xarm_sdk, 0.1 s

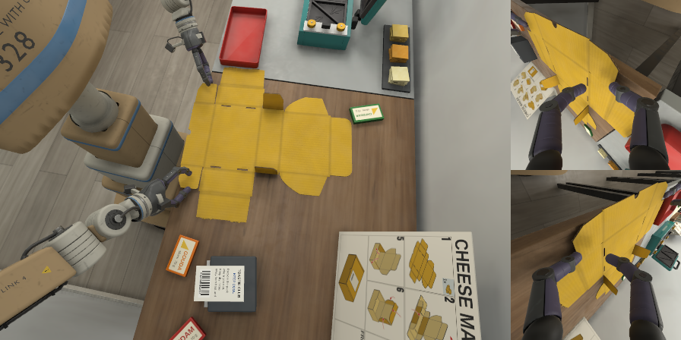R 333 -134 44, 28 67 -69, 1 71 70, 36, tips 0 -30 147, 0 23 147. L 288 204 44, 45 -57 -69, -20 69 -70, 35, tips 0 29 147, 0 -23 147. Base. Camera 584 -284 724, -10 32 -94, 97 25 -2
right.set_servo_cartesian([333.2, -133.9, 43.5, 134.4, 11.1, 167.7])
right.set_gripper_position(244)
right.move_thumb(0.0, -30.0, 147.3)
right.move_index(0.0, 22.7, 146.6)
left.set_servo_cartesian([288.3, 204.0, 44.0, -134.6, 11.3, -152.4])
left.set_gripper_position(234)
left.move_thumb(0.0, 28.7, 147.2)
left.move_index(0.0, -22.7, 146.6)
base.move(0.0, 0.0, 0.0)

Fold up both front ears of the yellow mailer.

right.set_servo_cartesian([331.9, -126.2, 59.8, 133.9, 10.9, 167.7])
right.set_gripper_position(145)
right.move_thumb(0.0, -23.0, 146.3)
right.move_index(0.0, 23.2, 146.8)
left.set_servo_cartesian([289.3, 196.5, 60.2, -134.1, 11.1, -152.4])
left.set_gripper_position(133)
left.move_thumb(0.0, 22.1, 146.2)
left.move_index(0.0, -22.7, 147.0)
